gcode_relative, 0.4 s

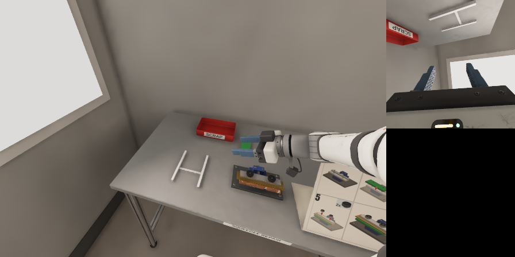R 425 102 222, 31 84 -45, -94 35 2, 64. Camera 8 170 590, 78 18 -60, 23 -97 0

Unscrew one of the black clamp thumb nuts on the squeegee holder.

G91 G1 X4.5 Y-23.9 Z-23.1 A-16.3 B9.0 C-18.5 S44.3
